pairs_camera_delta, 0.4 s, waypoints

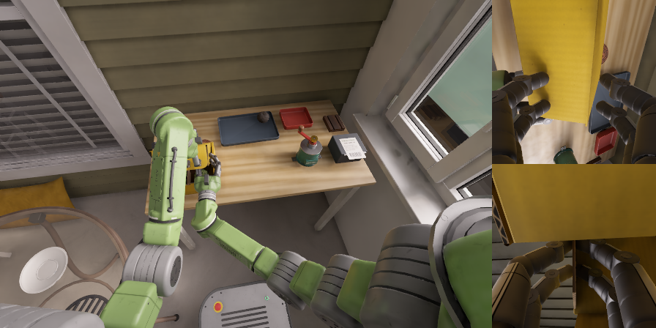R -144 -20 824, -7 -82 57, -100 2 -9, 0, tips 18 -6 147, 18 7 147, -18 7 146, -18 -7 145. L -185 -44 737, -6 15 99, -13 -98 14, 56, tips 18 36 147, 18 -36 146, -18 -37 147, -18 36 146. Base. Camera 810, 0 -57 -82

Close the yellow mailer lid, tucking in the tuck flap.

R: position x=+0 y=+0 z=+0 rotation rx=-0.3 ry=+0.0 rz=+0.1 thumb thumb_x=+0 thumb_y=+1 thumb_z=+0 index index_x=+0 index_y=-2 index_z=-1 middle middle_x=+0 middle_y=-2 middle_z=-1 ring ring_x=+0 ring_y=+1 ring_z=+0 | L: position x=+0 y=+2 z=+8 rotation rx=+1.8 ry=-0.2 rz=+0.0 grip=+4 thumb thumb_x=+0 thumb_y=+0 thumb_z=+0 index index_x=+0 index_y=-3 index_z=+1 middle middle_x=+0 middle_y=+0 middle_z=+0 ring ring_x=+0 ring_y=+0 ring_z=+0 | base forward=+0 left=+0 turn_left=+0.0
